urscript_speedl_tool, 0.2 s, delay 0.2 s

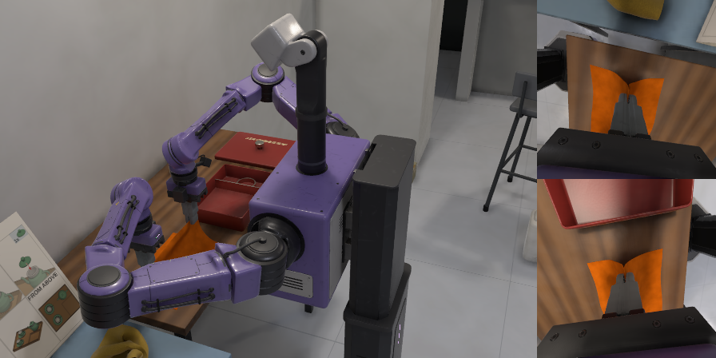R -253 939 1326, 2 100 -2, 92 -3 -38, 2. L -336 939 1123, 3 100 -1, -92 3 38, 2. Base. Camera 1803, -2 53 85, 100 5 0

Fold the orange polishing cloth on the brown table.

speedl(in_tool([0.000, 0.203, -0.051, -0.47, -0.02, 0.00]), a=5) # right
rq_move(255) # right
speedl(in_tool([-0.002, -0.203, -0.051, 0.46, 0.02, 0.00]), a=5) # left
rq_move(255) # left
set_base([0.000, 0.000, 0.00])
